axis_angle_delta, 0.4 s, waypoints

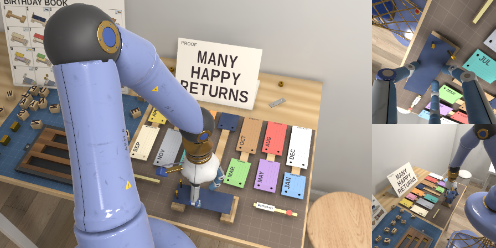R 367 -19 60, -4 -2 -100, 100 1 -4, 46, tips 0 -41 147, 21 15 149, -21 15 149. Base. Camera -57 -171 896, 58 24 -78, 30 -95 -7

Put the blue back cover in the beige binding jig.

position: 0.0 -0.6 -1.6; rotation: -0.74 -0.26 0.62 0.2; gripper: 3.2; thumb: 0.0 1.7 -0.4; index: -0.4 -1.2 -0.3; middle: 0.0 -0.5 -0.1
base: 0.0 0.0 0.0
